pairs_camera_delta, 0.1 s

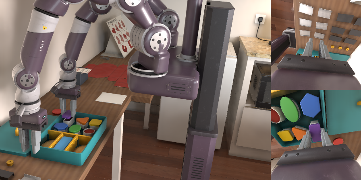R -287 96 1348, -6 93 37, -97 -14 18, 34. L -312 170 940, -6 93 36, -98 -13 18, 24. Base. Camera 669, 6 -93 -37

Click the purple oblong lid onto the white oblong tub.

R: position x=+0 y=+3 z=+1 rotation rx=-0.1 ry=-0.1 rz=+0.1 grip=-10 | L: position x=+0 y=+0 z=+0 | base forward=+0 left=+0 turn_left=+0.0
